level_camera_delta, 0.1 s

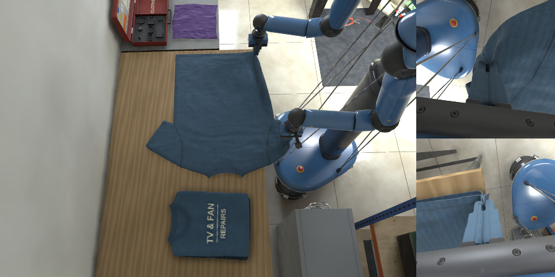R 208 1462 1117, 0 100 0, 100 0 2, 4. L 325 1459 613, 0 100 0, -100 0 -1, 3. Base. Camera 1499, -3 92 39, 100 3 0

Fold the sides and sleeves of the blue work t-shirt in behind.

R498501500500500500499 L498501500500500500499 B500500500
